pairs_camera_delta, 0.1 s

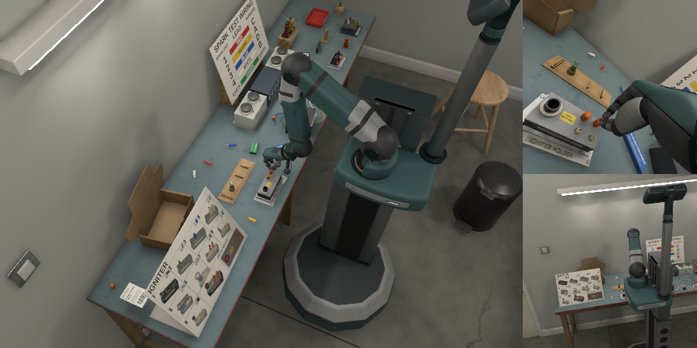R 40 -28 1882, -3 55 84, -83 -48 28, 0, tips 16 39 123, 17 52 124, 6 44 73. Base. Camera 1614, 0 -57 -82

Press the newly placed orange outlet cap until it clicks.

position x=+0 y=+3 z=+4 rotation rx=-0.1 ry=-0.1 rz=+0.0 thumb thumb_x=+1 thumb_y=+5 thumb_z=-1 index index_x=+0 index_y=-5 index_z=-1 middle middle_x=+0 middle_y=+0 middle_z=-3
